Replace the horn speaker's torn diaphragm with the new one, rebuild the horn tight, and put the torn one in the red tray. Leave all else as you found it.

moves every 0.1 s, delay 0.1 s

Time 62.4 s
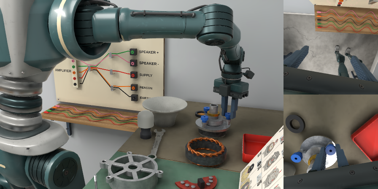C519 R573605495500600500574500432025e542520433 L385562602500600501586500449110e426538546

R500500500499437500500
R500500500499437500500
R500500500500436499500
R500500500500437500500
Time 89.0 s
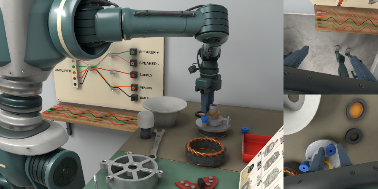C519 R558605511500600500573500568033e542520444 L385562602500600501586500449110e426538546

R500500501501564500500
R500501500501563500500
R500500500500562500500e500497502 Le501500500
R500500500500563500500
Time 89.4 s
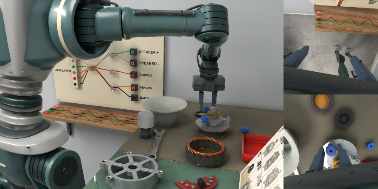C519 R558605511500600500599500484033e542519445 L386562602500600501586500449110e426538546

R500499501500563500500
R500499500500563500500
R500500499500563500500e500497501 Le500501500
R500500500501564500500
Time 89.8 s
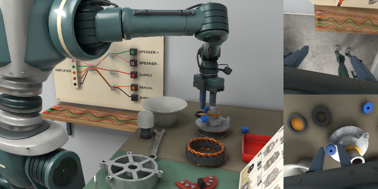C519 R558605511500600500549500413033e542519445 L386562602500600501586500449110e426538546

R500500500501563500500
R500500500500562500500
R500500500500563500500e500497502 Le500500500
R500500500500563500500
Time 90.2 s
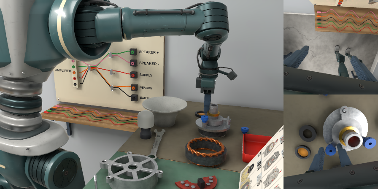C519 R558605511500600500463500407033e542518445 L386562602500600501586500449110e426538546

R500500500501564500500
R500500500501555500487
R500500500500514500500e500499502
R500500500499468500500
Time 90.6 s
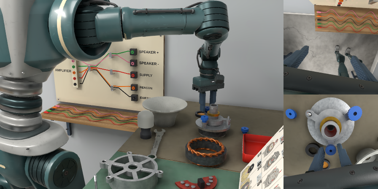C519 R558605511500600500408500461029e542518445 L386562602500600501586500449110e426538546

R500500500500443500500
R500500500500438500500
R500500500499436500493e500499501 Le500501500
R500500500499436500504
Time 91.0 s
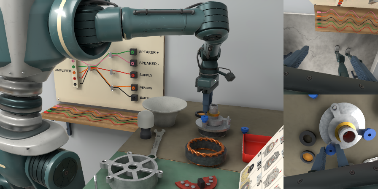C519 R558605511500600500462500408025e542518445 L385562602500600501586500449110e426538546

R500500500499437500500
R500500500499436500500
R500500500499437500500
R500500500500436500500e499500501
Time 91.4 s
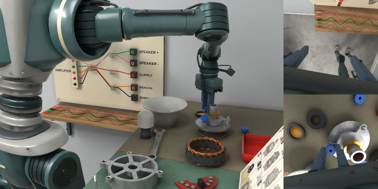C519 R558605511500600500549500413025e542518445 L386562602500600501586500449110e426538546

R500500500500437500500
R500500501500437500500
R500500501500437499500
R500500501500436499500
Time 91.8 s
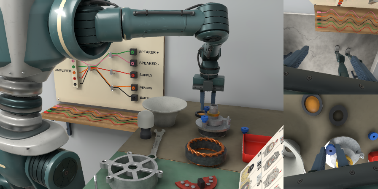C519 R558605511499600500599501484025e542519445 L385562602500600501586500449110e426538546

R500500501500437499500e500499501 Le500501500
R500500500500436500500
R500500501500437500500
R500500501500437499500
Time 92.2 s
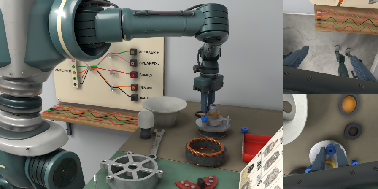C519 R558605511499600500574500567025e542519445 L386562602500600501586500449110e426538546

R500500501500437499500e501499501
R500500500500437500500
R500500500500437500500
R500500500500437500500
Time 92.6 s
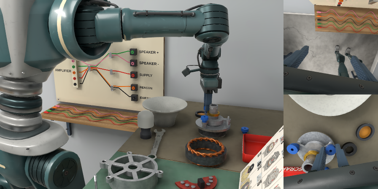C519 R558605511500600500494500600025e542519445 L386562602500600501586500449110e426538546

R500500500500437500500
R500500500500441499500e501499502
R500500500500461499500
R500500500500484500500
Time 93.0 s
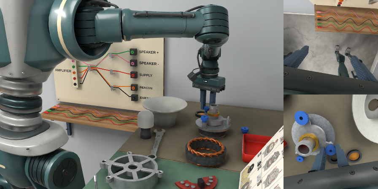C519 R558605511500600500421500562025e543520444 L385562602500600501586500449110e426538546

hold
hold
R500500500500525500510
R500500500500550500508
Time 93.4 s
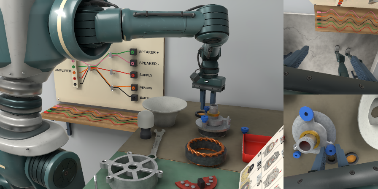C519 R558605511500600500419499559025e543520444 L386562602500600501586500449110e426538546

R500500500500562500500
R500500500500563500500e501497502
R500500500500563500500
R500500500500564500500
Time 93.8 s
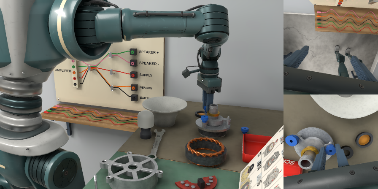C519 R558605511500600500493500600029e542520444 L385562602500600501586500449110e426538546

R500500500500563500500
R500500500501562500500
R500500500501563500500e500497501 Le500500500
R500500500500563500500
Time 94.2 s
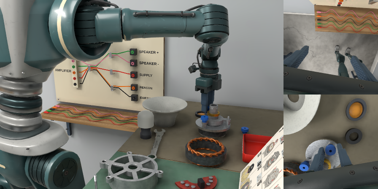C519 R558605511500600500573500568033e542520445 L386562602500600501586500449110e426538546

R500500501500564500500
R499500500501563500500
R500500500501563500500
R500500500500563500500e500497501
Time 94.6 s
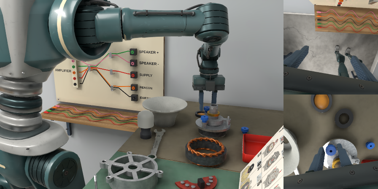C519 R558605511500600500599500485033e542519445 L386562602500600501586500449110e426538546

R500500500500563500500
R500500500500563500500
R500500500501564500500e500498501 Le501501500
R500500500501564500500
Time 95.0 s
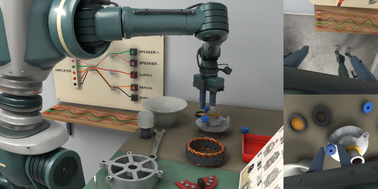C519 R558605511500600500549500413033e542519445 L385562602500600501586500449110e426538546

R500499500500563500500
R500500500500563501500
R500500500500562500500e500498502
R500500500500563500500 Le499503500
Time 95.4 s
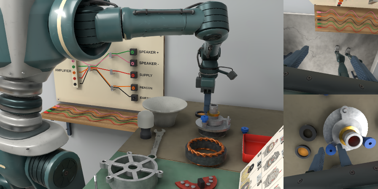C519 R558605511500600500462500407033e542518445 L386562602500600501586500449110e426538546

R500500500500562500500e500496502 Le499504500
R500501500500555500487
R500499501500513500500
R500500500500468500500
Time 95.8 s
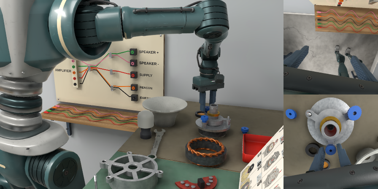C519 R558605512500600500408500461027e542517446 L385562602500600501586500449110e426539546

R500500499500442500500
R501500499500437500500
R501500500500438500494e500500501
R501500500500436500500
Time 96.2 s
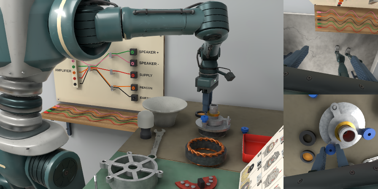C519 R557605511500600500462500408025e542518445 L385562602500600501586500449110e425539546

R501500500500436500500
R501500500500436500500
R501500500500437499500
R501500501500437499500e499499501
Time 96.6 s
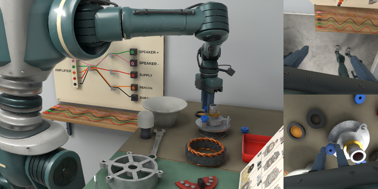C519 R557605511499600500549501413024e542518445 L385562602500600501586500449110e426538546

R501500501499437499500
R501500501500437499500
R501500501500437499500
R500500501500436499500
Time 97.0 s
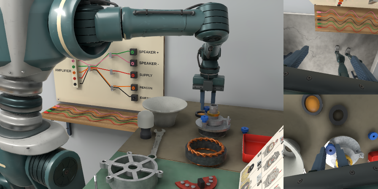C519 R558605511499600500599501483024e542519445 L386562602500600501586500449110e426538546

R500500501500436499500e500499501 Le500500501
R500500502500437499500
R500500501500437500500
R499500501500436500500
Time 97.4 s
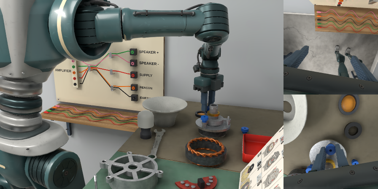C519 R558605511500600500574500567024e543519445 L386562602500600501586500449110e426539546

R499500501500437500500
R499500501500436500500e501499501
R499500501500437500500
R499500500500437500500
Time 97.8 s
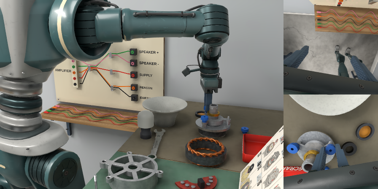C519 R558605511500600500494500600024e542520444 L386562602500600501586500449110e426538546

R499500500499437500500
R499500500499441500500
R499500500500462500500
R499500500500484500500
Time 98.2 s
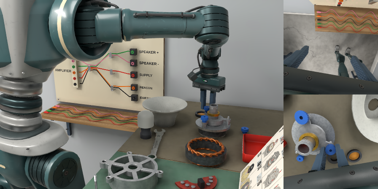C519 R558605512500600500421500561024e543520444 L386562602500600501586500449110e426539546

hold
hold
R499500499500525500510e500496502 Le500500500
R499500499500550500508
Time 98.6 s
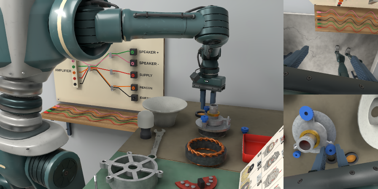C519 R558605512500600500419500559024e543521444 L386562602500600501586500449110e426539546

R500500500500562500500
R501500500500563500500
R501500500500563500500
R500500500500563500500e500498501
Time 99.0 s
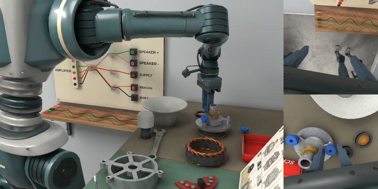C519 R558605512500600500491500600032e542520444 L386562602500600501586500449110e426539546

R500500500500563500500
R500500500501562500500
R500501500501563500500e501498500
R500500500500562500500
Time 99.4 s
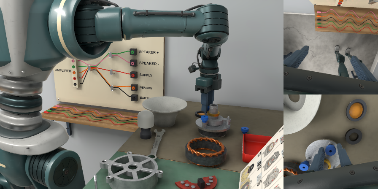C519 R558605511500600500573500569032e542520445 L385562602500600501586500449110e426538546

R500499500500563500500
R500500500500563500500
R500500500501563500500e500497501 Le500501500
R500500500501563500500
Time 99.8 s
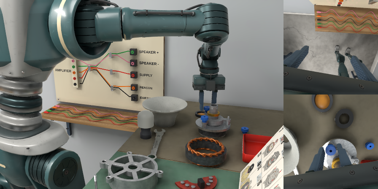C519 R558605511500600500599500486032e542519445 L386562602500600501586500449110e426538546

R500499500500562500500
R500500500500563500500
R500500500500562500500
R500500500500562500500e499497502
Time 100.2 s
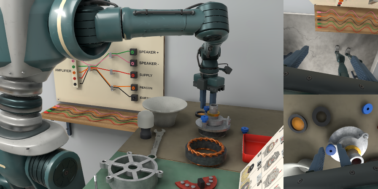C519 R558605512500600500551500414032e542518445 L386562602500600501586500449110e426539546

R500500500500562500500
R500500501501563500500
R500500500501563500500
R500500499500563500500e500497501 Le500501500
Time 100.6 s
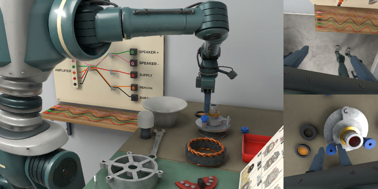C519 R558605512500600500465500406032e542518445 L385562602500600501586500449110e426539546

R500500500500563500500
R500500501500554500488
R500500500500513500500
R500500500500468500500
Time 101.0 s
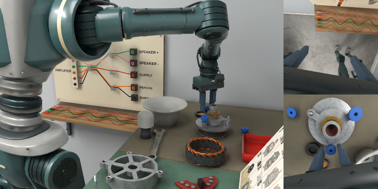C519 R558605512500600500409500458032e542517446 L385562602500600501586500449110e426539546

R500500499500443500500e500500499
R500500499500438500500
R500499500500437500500
R500499501500437500500
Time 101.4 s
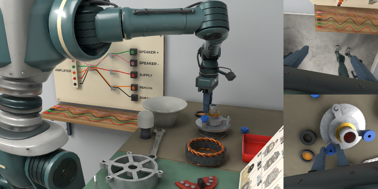C519 R558605511500600500465500406025e542517445 L386562602500600501586500449110e426539546

R500499500500438500500e500500501
R500499500500437500494
R500499500499437500500
R500499500499437499500
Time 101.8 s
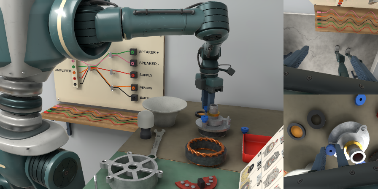C519 R558605511500600500551500414025e542518445 L385562602500600501586500449110e426539546

R500499500500437499500
R500499500500438500500e500498500 Le500500500
R500499500500437500500
R500499500500437500500
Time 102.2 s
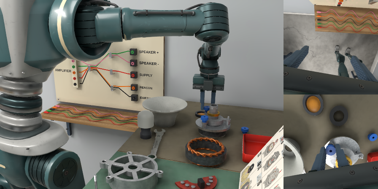C519 R558605511500600500599500485025e542519445 L386562602500600501586500449110e426539546

R500499500500437499500
R500498500500437499500
R500498500500438500500e501500501
R500498500500437500500
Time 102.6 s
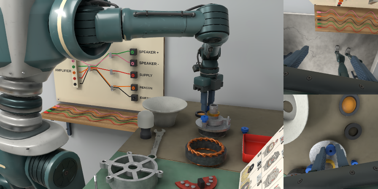C519 R558605511500600500573500568025e543520444 L386562602500600501586500449110e426539546

R500498500500438499500
R500498500500437499500
R500498500499437499500e500499501
R500498500499437500500
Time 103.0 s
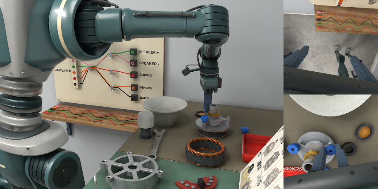C519 R558605511500600500494500600025e543520444 L386562602500600501586500449110e426539546

R500498500500437500500
R500498500500441500500
R500498500500462500500
R500498501500485500500
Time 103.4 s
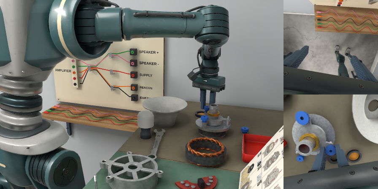C519 R558604511500600500421500561025e543520444 L386562602500600501586500449110e426538546

hold
hold
R500498501500525500510e501495502
R500498500500549500508
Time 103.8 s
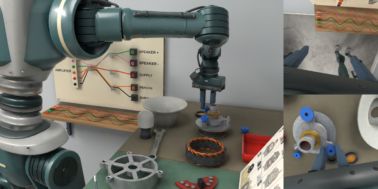C519 R558604511500600500419500559025e542521444 L386562602500600501586500449110e426538546

R500499500500561500500
R500502499500563500500
R500502499500562500500
R500501499500563500500e500497501
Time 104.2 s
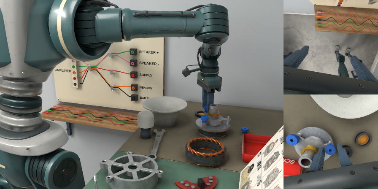C519 R558604512500600500492500600033e543520444 L386562602500600501586500449110e426539546

R499501499500563500500
R500501500500554500488
R500501500500514500500
R500499501500468500500
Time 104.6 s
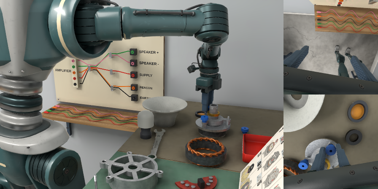C519 R558605511500600500565500576025e542519445 L385562602500600501586500449110e426538546

R500499500500442500500
R500499500500437500500e501499499
R500499500500438500493
R500499501500438500504
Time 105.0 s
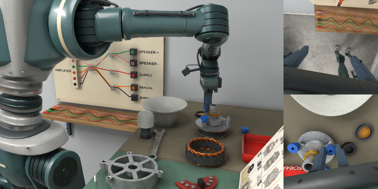C519 R558604511500600500493500600025e543520444 L385562602500600501586500449110e426538546

R500499500499437500500
R500499500500441500500e501498501
R500499500500462500500
R500499500500485500500
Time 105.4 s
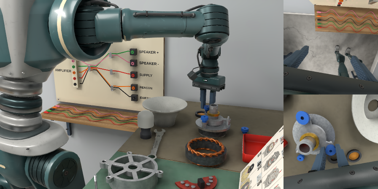C519 R558604512500600500421500561025e543520444 L386562602500600501586500449110e426539546

hold
hold
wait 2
R500496500500514500500
R500491501500530500500
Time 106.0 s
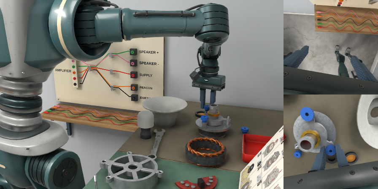C519 R558604511500600500419500558025e542519444 L385562602500600501586500449110e426539546

R499487502500544500500
R498488503500551500500
R497491507500556500500
R495496513501557500500e499496510
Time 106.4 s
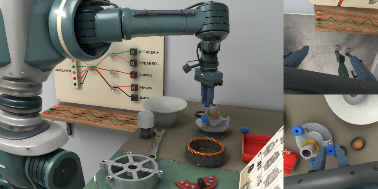C519 R557599512500600500469500595025e543518444 L385562602500600501586500449110e426539546

R493505516501557500500e499498517
R493512517500555500500
R492517516500556500500
R493518516501557500500
